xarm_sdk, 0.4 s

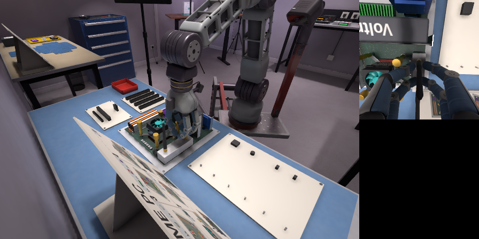R 723 -306 78, 0 1 -100, 60 80 1, 13, tips 17 -14 147, 18 15 148, -18 8 145, -18 -9 146. Base. Camera 1157 -263 439, -81 -9 -59, -11 99 -1
arm.set_servo_cartesian([722.7, -306.0, 78.4, 179.6, 0.0, 143.4])
arm.set_gripper_position(90)
arm.move_thumb(17.2, -14.2, 147.2)
arm.move_index(18.4, 15.1, 147.5)
arm.move_middle(-18.4, 8.2, 145.5)
arm.move_ring(-18.4, -9.0, 145.6)
base.move(0.0, 0.0, 0.0)

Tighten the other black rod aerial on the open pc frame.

arm.set_servo_cartesian([725.8, -300.5, 78.2, 179.7, 0.3, 163.8])
arm.set_gripper_position(103)
arm.move_thumb(17.7, -16.4, 146.7)
arm.move_index(18.4, 16.4, 146.6)
arm.move_middle(-18.4, 15.2, 146.5)
arm.move_ring(-18.4, -15.1, 146.6)
base.move(0.1, 0.1, 0.0)
